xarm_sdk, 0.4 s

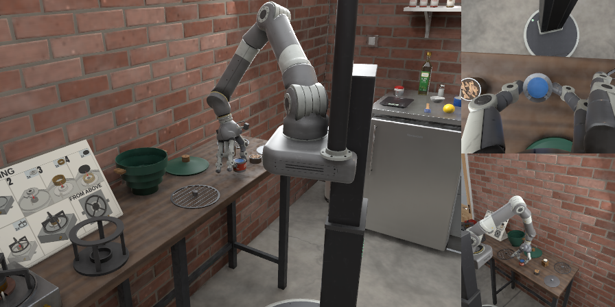R 377 -247 69, -33 9 -94, 26 97 0, 50, tips 0 -39 176, 30 109 169, 0 35 178, -30 109 169. Camera -157 1295 762, 32 -87 -37, -94 -34 -2
arm.set_servo_cartesian([377.0, -246.6, 68.9, 179.7, -20.0, 165.0])
arm.set_gripper_position(279)
arm.move_thumb(0.0, -38.6, 175.5)
arm.move_index(30.3, 109.4, 169.4)
arm.move_middle(0.0, 34.8, 177.7)
arm.move_ring(-30.3, 109.4, 169.4)

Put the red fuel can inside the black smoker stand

arm.set_servo_cartesian([382.5, -231.6, 80.4, 179.7, -20.0, 162.5])
arm.set_gripper_position(199)
arm.move_thumb(0.0, -24.0, 171.9)
arm.move_index(30.3, 108.7, 170.2)
arm.move_middle(0.0, 10.8, 170.8)
arm.move_ring(-30.3, 108.7, 170.2)
